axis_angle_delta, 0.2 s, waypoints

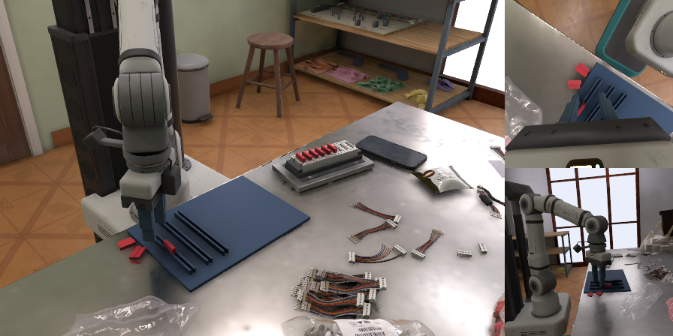R 349 -209 794, -4 -1 -100, -55 84 1, 37. Camera 871 -530 1271, -58 62 -52, 72 69 1

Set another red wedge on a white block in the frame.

position: -0.6 -3.4 -1.1; rotation: -0.03 -0.51 -0.86 4.1
